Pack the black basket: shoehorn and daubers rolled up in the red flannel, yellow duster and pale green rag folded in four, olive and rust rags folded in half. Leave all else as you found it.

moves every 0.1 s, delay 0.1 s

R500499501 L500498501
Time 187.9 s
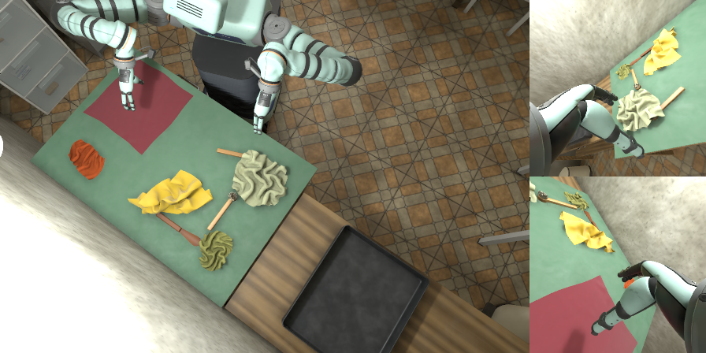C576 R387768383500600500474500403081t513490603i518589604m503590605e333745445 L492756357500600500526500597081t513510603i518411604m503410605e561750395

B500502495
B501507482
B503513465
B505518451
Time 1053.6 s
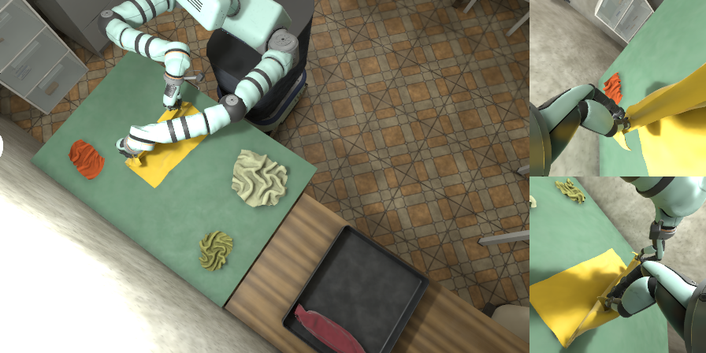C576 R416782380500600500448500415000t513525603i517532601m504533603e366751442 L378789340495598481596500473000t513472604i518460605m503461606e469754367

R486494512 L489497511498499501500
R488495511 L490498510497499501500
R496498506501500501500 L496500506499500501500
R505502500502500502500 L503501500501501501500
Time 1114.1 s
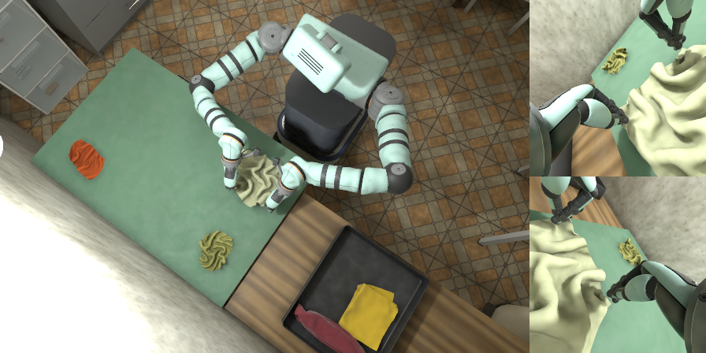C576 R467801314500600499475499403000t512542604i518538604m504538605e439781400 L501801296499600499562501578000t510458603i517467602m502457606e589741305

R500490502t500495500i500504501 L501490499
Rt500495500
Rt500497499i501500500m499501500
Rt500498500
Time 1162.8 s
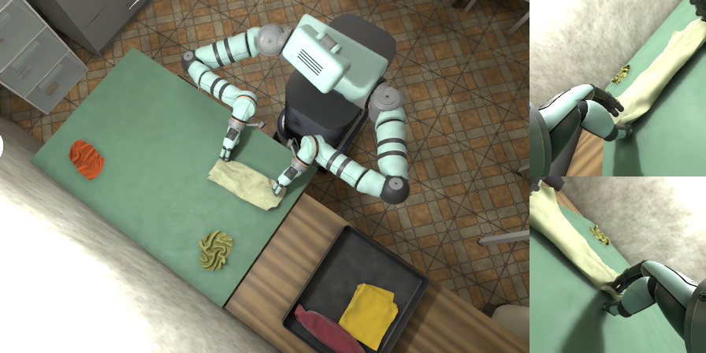C576 R462808343481593467454462420026t512520605i518559606m504559605e429790429 L507808311476593471559538571026t513480605i518441605m503441605e592757300

L500498501
hold
L501497501
R501498500
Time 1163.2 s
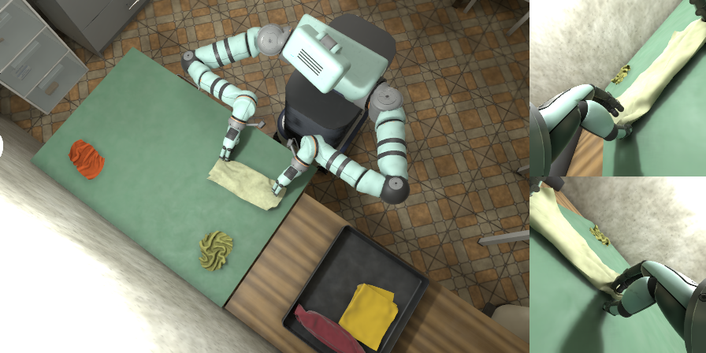C576 R462808343481593467454462420026t512520605i518559606m504559605e429790429 L507807311476593471559538571026t513480605i518441605m503441605e592757300

hold
R501498501
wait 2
R501487503502500499500e499488499 L503488501502502498500t500503500i500497500m500497500e506490502
R500477505504500498500 L505478501504504496500t500506500i500494500m500494500
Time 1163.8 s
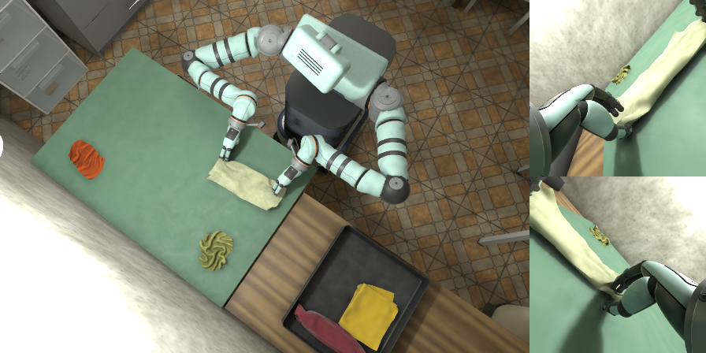C576 R461806343482593468454464419026t512520605i518559606m504558605e428787428 L507806311477593473561536571027t513480605i518441605m503441605e593755301

R496475507505500497500 L507475499504506496500t500506500
R490478507506500497500 L507479495504508496500
R486480506506499497500 L507482491503511495500
R482482506506499497500 L507484489503513495500
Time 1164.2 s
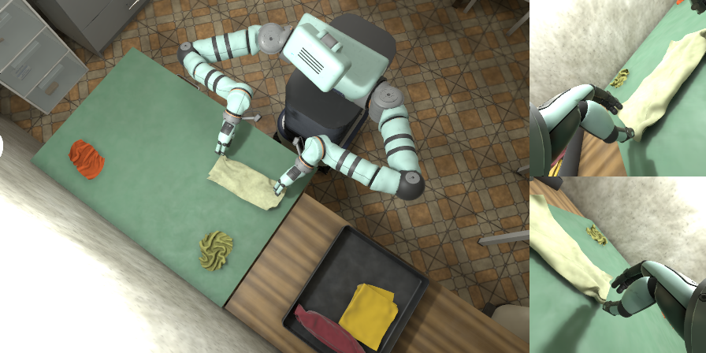C576 R458797346486596476453472416026t512520605i518559606m504558605e427778432 L510797309480596480572528564037t513486605i518436605m503436605e603750302

R480483507506499497500 L507485488503514495500
R480483507506499497500 L508486488503514495500
R480483507506499497500 L508486487503514496500
R479484507506499497500 L507486487503514496500
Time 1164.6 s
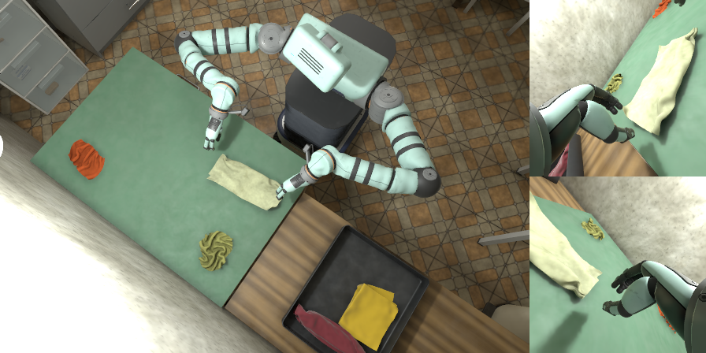C576 R449790349491599485453483413026t512520605i518559606m504558605e426772438 L513791304484598489585519549038t513486605i518436605m503436605e613749304

R479484507505498497500 L507487487503514495500
R480485507505498497500 L507487487503514495500
R482486506505499497500 L507487488502513496500
R485488505504500498500 L506489491502510497500
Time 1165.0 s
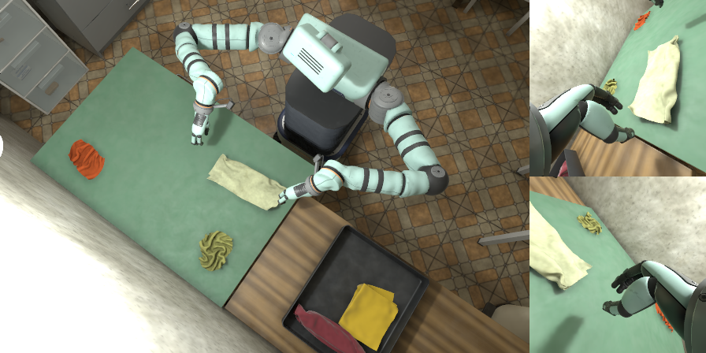C576 R440784352497600493455492411026t512520605i518559606m504558605e426768442 L516786298490599496595511531038t513486605i518436605m503435605e617748305

R492492504502500499500 L504493495501506498500
R498496502501500500500
R500498501
hold
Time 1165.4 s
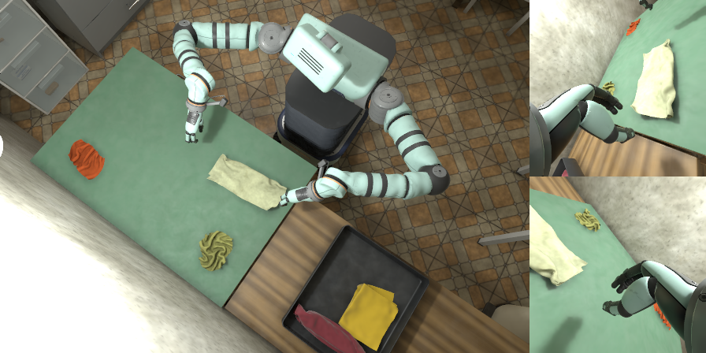C576 R437782353498600495455495411026t512520605i518559606m504558605e426767442 L517785297491600498596509526038t513486605i518436605m503435605e618748305

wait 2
L491500506500505499500t500501500i500499500m500499500
L482502511500511499500
L479504513500513499500e475504493
L478503514500514499500e473504494
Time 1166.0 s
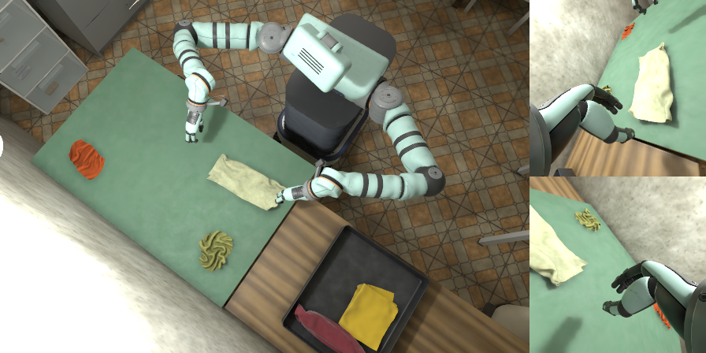C576 R437782353497600495455495411026t512520605i518559606m504558605e426767442 L512786300492600499599508515039t512486605i518435605m503435605e611749303

L477502514500514499500e473504495
L478503514500514499500
L478503514500514499500
L478503514500514499500
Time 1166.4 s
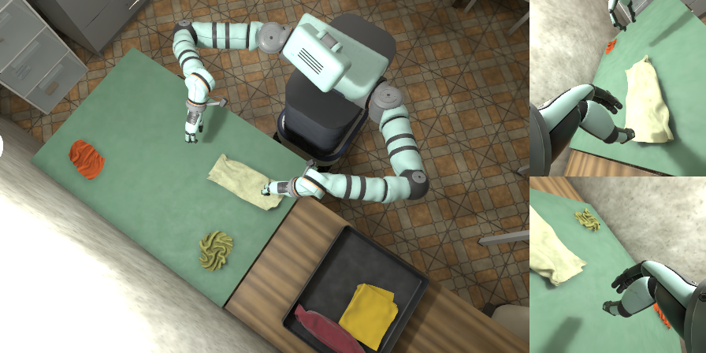C576 R437782353497600495455495411026t512520605i518559606m504558605e426767442 L502788306495600500600505493039t512487605i518435605m503435605e599751302

L477503514500515499500
L478505514499514500500
L479508513499512500500
L481510512500511500500
